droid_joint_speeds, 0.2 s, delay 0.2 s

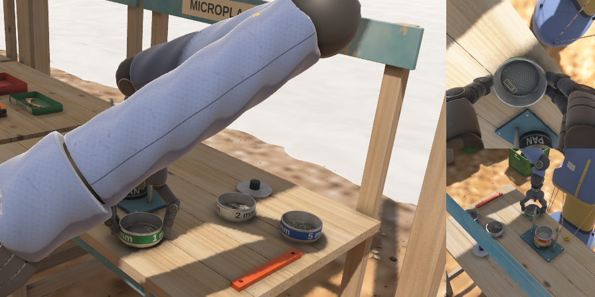R joints 127 25 -115 134 -62 19 65, 528 -51 42, 0 0 -100, -65 76 0, 96, tips 0 -62 177, 15 56 178, -15 58 178. Torso joints 467. Base. Camera -196 -837 652, 74 58 -36, 64 -76 9

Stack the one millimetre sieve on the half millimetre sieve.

[0.21, -0.03, 0.09, -0.13, -0.03, 0.31, -0.05, 0.47, 0.000, 0.000, 0.000, 0.000, 0.000, 0.000, 0.000, 0.000, 0.000, 0.002, 0.000, 0.000, 0.00]
